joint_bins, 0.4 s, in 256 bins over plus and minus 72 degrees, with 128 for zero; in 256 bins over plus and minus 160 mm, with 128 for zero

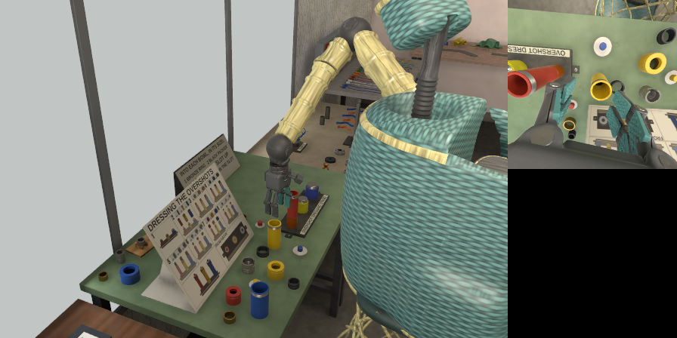R joints 119 37 38 132 -94 -51 -93, 525 -154 159, 0 -2 -100, 1 100 -2, 65. Torso joints 823. Base. Camera -238 1031 1064, 52 -71 -47, -81 -59 0

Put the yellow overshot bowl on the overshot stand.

124 124 129 127 124 129 128 148 128 128 128 128
